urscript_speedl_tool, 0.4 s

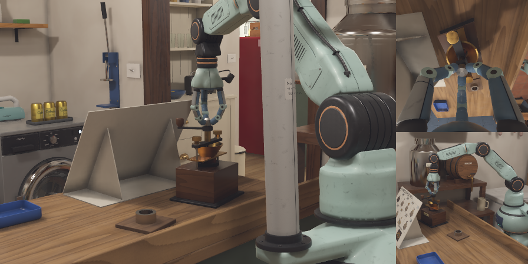R 25 226 1552, 0 100 1, 18 1 -98, 16, tips 0 -17 146, 15 8 146, -13 7 146. Base. Camera 457, 0 17 99, 100 1 0

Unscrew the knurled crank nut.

speedl(in_tool([0.000, 0.000, 0.000, 0.00, 0.00, -0.03]), a=5)
rq_move(252)
set_thumb([0.000, 0.000, 0.000])
set_index([0.000, 0.000, 0.000])
set_middle([0.000, 0.000, 0.000])
set_base([0.000, 0.000, 0.000])
